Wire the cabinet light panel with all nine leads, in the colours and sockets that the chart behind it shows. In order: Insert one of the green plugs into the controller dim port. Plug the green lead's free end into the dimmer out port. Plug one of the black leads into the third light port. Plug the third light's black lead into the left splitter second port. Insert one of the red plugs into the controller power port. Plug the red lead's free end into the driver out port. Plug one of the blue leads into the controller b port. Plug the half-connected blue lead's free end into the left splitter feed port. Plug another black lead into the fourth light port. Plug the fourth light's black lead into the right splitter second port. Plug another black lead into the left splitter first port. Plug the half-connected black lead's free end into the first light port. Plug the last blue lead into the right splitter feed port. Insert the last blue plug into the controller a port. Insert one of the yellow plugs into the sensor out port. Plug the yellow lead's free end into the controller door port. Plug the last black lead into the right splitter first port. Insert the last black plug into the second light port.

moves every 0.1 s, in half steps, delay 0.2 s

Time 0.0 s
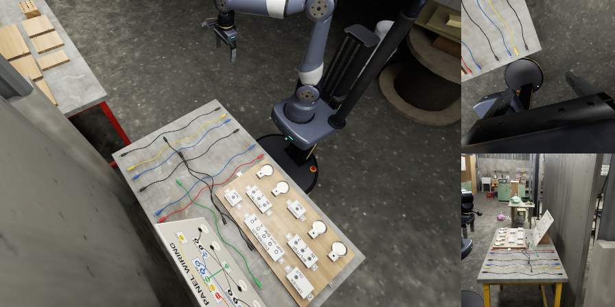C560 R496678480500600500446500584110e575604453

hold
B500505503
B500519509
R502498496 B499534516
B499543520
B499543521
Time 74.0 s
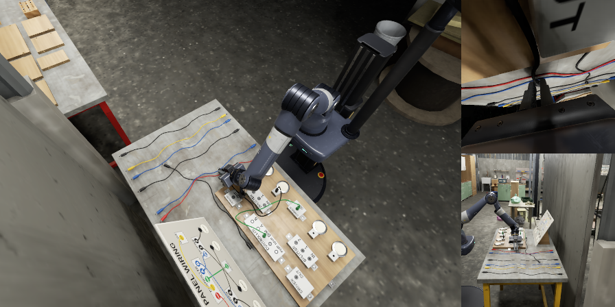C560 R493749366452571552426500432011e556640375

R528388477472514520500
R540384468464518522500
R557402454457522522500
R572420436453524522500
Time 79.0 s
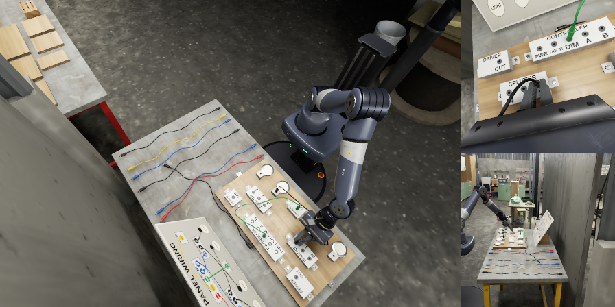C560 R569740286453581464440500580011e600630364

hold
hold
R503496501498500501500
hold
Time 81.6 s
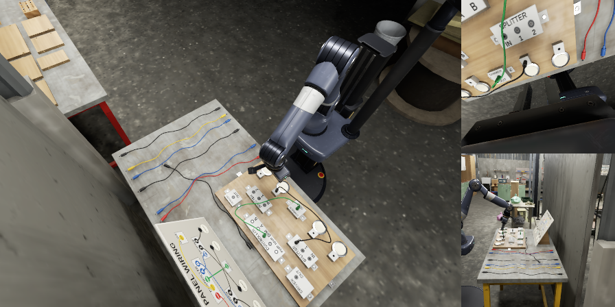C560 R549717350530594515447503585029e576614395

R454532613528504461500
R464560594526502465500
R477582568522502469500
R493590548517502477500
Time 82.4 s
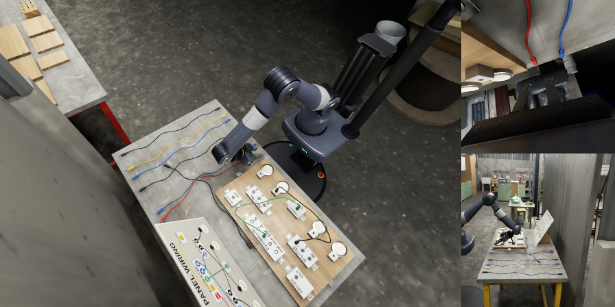C560 R537739385571558540451500587029e542640391

R505510504
R501502502
hold
hold
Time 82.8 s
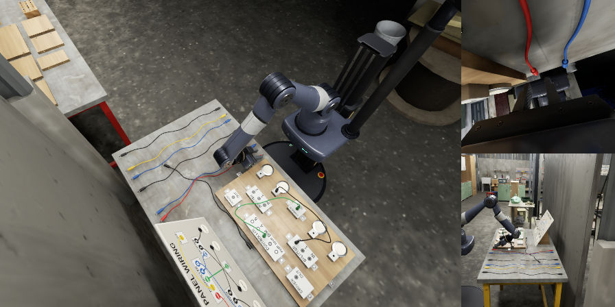C560 R538745386572557540451500587029e540643390

hold
R507510505500500500492
R512522509
R509526508
R504522502
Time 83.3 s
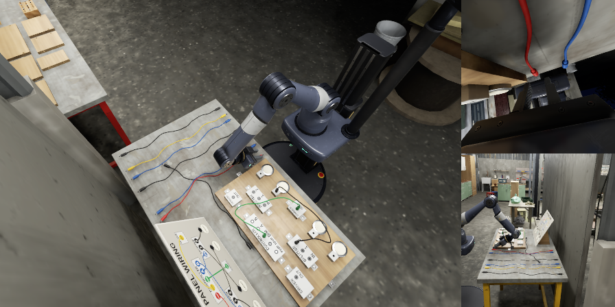C560 R539745387571557540451500587025e540643390

R501518502
R501512502
hold
hold
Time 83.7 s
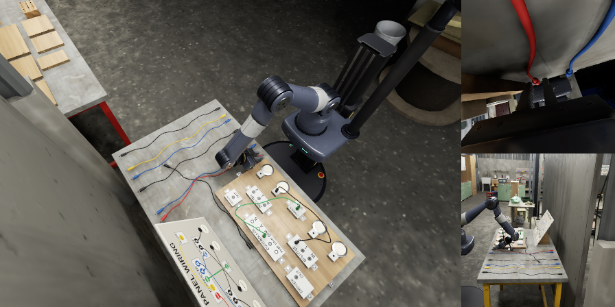C560 R540751387572557540451500587021e538646389

R501500502498500501479
hold
hold
hold
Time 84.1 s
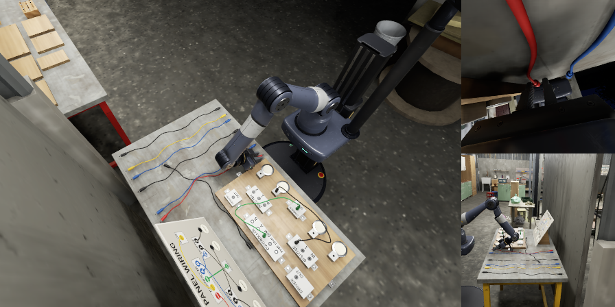C560 R540751388572557540451500587021e538647389

hold
hold
R503476501
R509448500498500501500
R524424498493498508500
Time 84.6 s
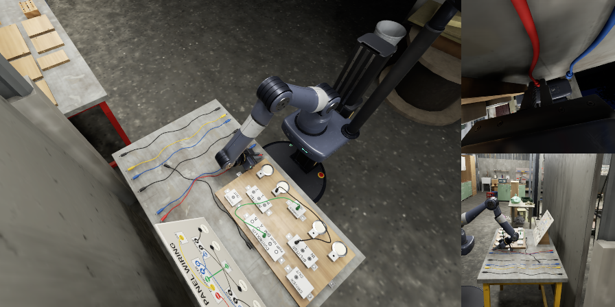C560 R540751388571557540451500587010e538647389

R541410495489496513500
R557402491487496517500
R565402489485496518500
R567400485481494522500
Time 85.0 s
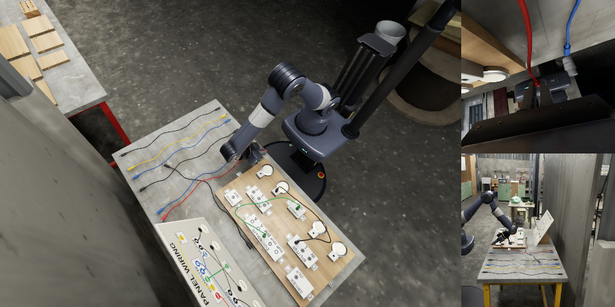C560 R543739387568562539450501587010e549632393

R563408478479494523500
R559412455478494526500
R549420429476494527500
R529440401474492531500
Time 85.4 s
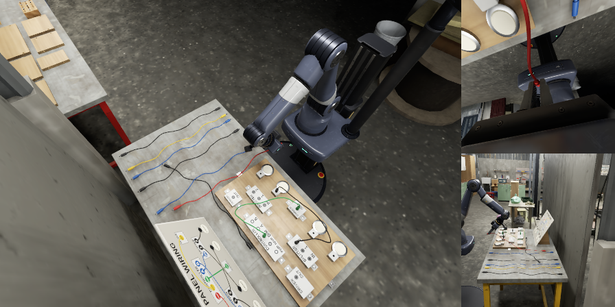C560 R558715383554578531445504584010e575611404

R509466382470492533500
R493490373470492533500
R482504370470492536500
R476512371470492536500
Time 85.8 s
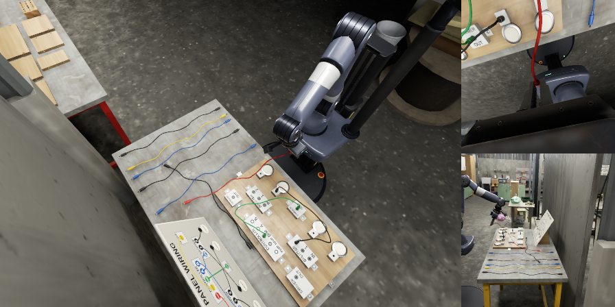C560 R566702363532593517439506579010e591605411

R473514371468492537500
R473514371470492536500
R473514371470492536500
R473516371470492533500
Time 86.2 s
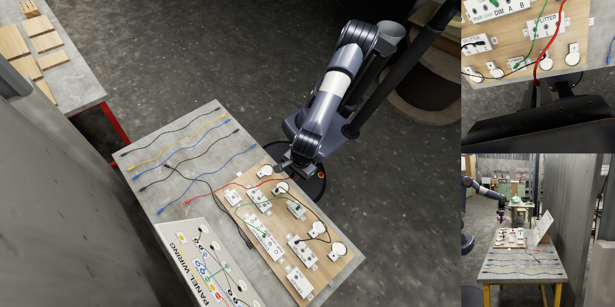C560 R561704335506600497433506574010e592607404

R473520371472492532500
R473530371474494531500
R477542382475494528500
R482570402478494526500
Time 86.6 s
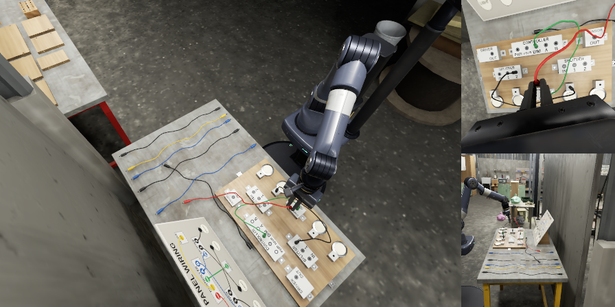C560 R556707306482595476427504568010e592612392

R485594428481494522500
R481600446487496517500
R478586462491498512500
R477566476
